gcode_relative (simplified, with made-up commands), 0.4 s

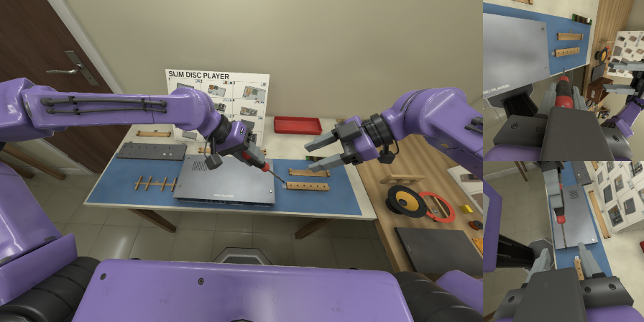R 376 -174 251, 2 70 -72, 100 -3 0, 55. L 383 -25 224, -4 -66 -75, -19 -73 66, 30. Base. Head 2 55. Camera 122 2 590, 57 2 -82, 4 -100 0

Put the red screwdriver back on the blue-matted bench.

T1 G91 G1 X2.4 Y61.0 Z-37.6
T2 G91 G1 X0.6 Y-5.1 Z-1.1 A-0.4 B1.7 C2.2 S20.8
